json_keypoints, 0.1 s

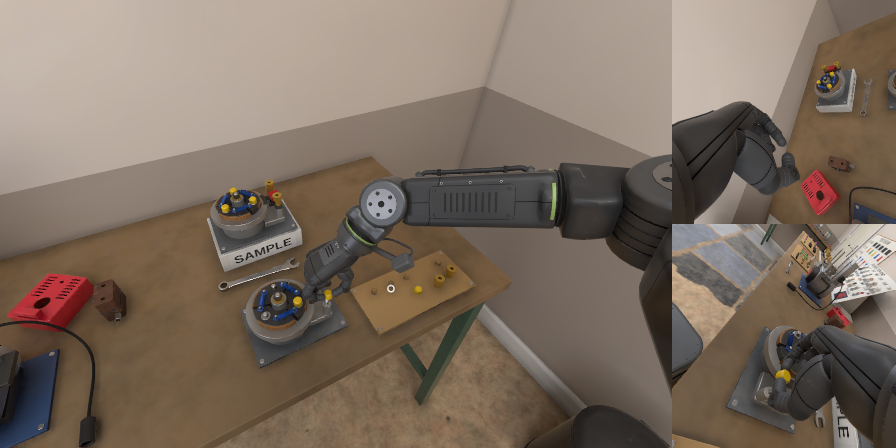R 439 4 88, 0 0 -100, -28 96 0, 5, tips 15 26 90, 15 49 92, 5 38 53, -8 36 47, -19 35 42. L 420 432 365, 0 0 -100, -95 31 0, 4, tips 15 -27 91, 15 -51 91, 6 -36 63, -8 -34 55, -18 -33 50. Base. Camera 136 -1 541, 73 -2 -68, -3 -100 0
{"right": {"points": [439.0, 4.1, 208.0, 442.3, -7.9, 88.0, 435.5, 15.9, 88.0], "thumb": [14.8, 25.9, 90.2], "index": [15.2, 48.9, 91.9], "middle": [5.4, 37.8, 52.5], "ring": [-8.5, 35.5, 47.1], "little": [-18.8, 35.1, 42.4]}, "left": {"points": [419.5, 432.7, 485.4, 408.4, 435.9, 365.4, 430.8, 428.7, 365.5], "thumb": [14.7, -27.4, 90.8], "index": [15.0, -51.0, 91.4], "middle": [5.6, -36.2, 62.5], "ring": [-8.3, -33.9, 55.3], "little": [-17.6, -32.8, 49.7]}, "base": [0.0, 0.0, 0.000]}

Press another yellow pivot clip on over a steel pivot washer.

{"right": {"points": [426.5, 61.8, 225.3, 429.4, 53.1, 105.3, 423.2, 72.2, 105.4], "thumb": [14.9, 32.3, 87.8], "index": [16.4, 42.8, 89.1], "middle": [5.4, 37.3, 52.9], "ring": [-8.8, 34.8, 47.6], "little": [-17.9, 34.7, 42.8]}, "left": {"points": [419.3, 432.7, 485.9, 408.2, 435.8, 365.9, 430.8, 428.6, 366.0], "thumb": [14.6, -27.5, 90.7], "index": [15.4, -50.9, 91.4], "middle": [5.5, -36.4, 62.0], "ring": [-8.4, -33.9, 54.9], "little": [-17.3, -32.9, 49.5]}}
